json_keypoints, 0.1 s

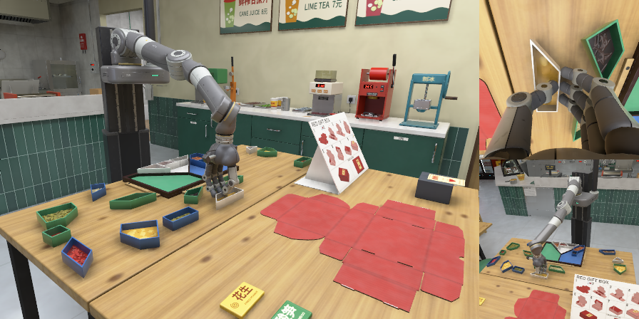R 772 103 40, -5 -1 -100, -95 -30 5, 0, tips 0 -13 176, 30 11 178, 0 10 179, -30 10 179. Base. Camera 1636 -419 448, -79 54 -28, 56 83 2
{"arm": {"points": [777.8, 104.2, 160.2, 781.6, 105.7, 39.8, 762.6, 99.8, 40.8], "thumb": [0.0, -13.0, 176.3], "index": [30.3, 10.8, 178.0], "middle": [0.0, 10.1, 178.5], "ring": [-30.3, 9.9, 178.7]}, "base": [0.0, 0.0, 0.000]}

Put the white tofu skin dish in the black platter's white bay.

{"arm": {"points": [777.7, 104.1, 159.7, 781.5, 105.6, 39.4, 762.5, 99.6, 40.3], "thumb": [0.0, 4.0, 167.3], "index": [30.3, 1.8, 174.0], "middle": [0.0, 1.1, 173.5], "ring": [-30.3, -0.1, 173.7]}}
